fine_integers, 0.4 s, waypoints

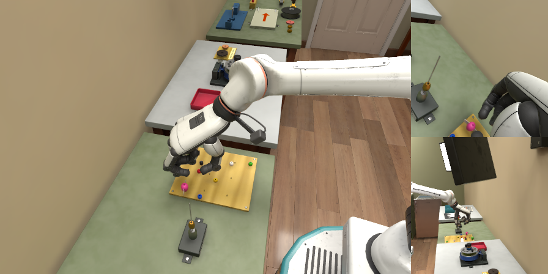R 630 58 822, -1 0 -100, 88 48 -1, 12, tips 24 43 155, 25 90 157, 9 62 105, -14 57 94, -30 55 85. Camera 446 438 1373, 27 -66 -70, -93 -36 -1
63041,5762,82244,-15944,-26947,32,1189,2385,4293,15491,2480,9012,15696,866,6211,10470,-1395,5687,9389,-3044,5519,8453

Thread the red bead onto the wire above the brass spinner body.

65110,-954,76244,-14092,-28042,127,1197,2390,4302,15490,2473,8965,15680,859,6238,10514,-1403,5760,9334,-3011,5523,8457
